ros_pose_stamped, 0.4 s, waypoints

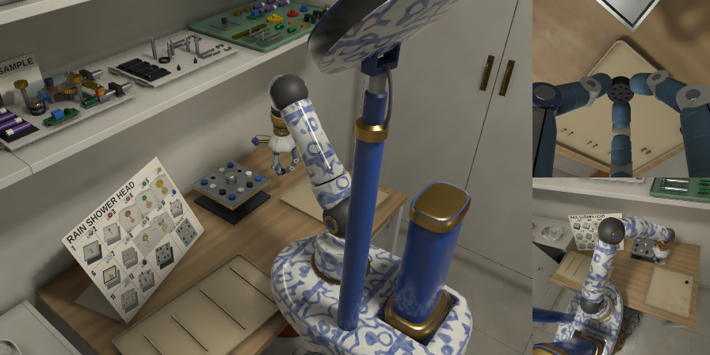R 473 -259 138, 0 0 -100, 16 -99 0, 19, tips 0 -18 146, 15 9 146, -16 9 146. Base. Camera -408 829 1118, 53 -61 -59, -76 -65 -2
pose: {position: {x: 0.4732, y: -0.2586, z: 0.1379}, orientation: {x: 0.997, y: 0.083, z: 0.000, w: 0.001}}
gripper: {position: 0.0193}
thumb: {thumb_x: 0.0000, thumb_y: -0.0178, thumb_z: 0.1462}
index: {index_x: 0.0148, index_y: 0.0086, index_z: 0.1462}
middle: {middle_x: -0.0157, middle_y: 0.0091, middle_z: 0.1465}
base: {forward: 0.0000, left: 0.0000, turn_left: 0.000}

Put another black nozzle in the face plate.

pose: {position: {x: 0.6049, y: -0.2176, z: 0.1439}, orientation: {x: 0.999, y: 0.038, z: 0.002, w: -0.001}}
gripper: {position: 0.0044}
thumb: {thumb_x: 0.0000, thumb_y: -0.0120, thumb_z: 0.1435}
index: {index_x: 0.0080, index_y: 0.0046, index_z: 0.1432}
middle: {middle_x: -0.0078, middle_y: 0.0042, middle_z: 0.1426}
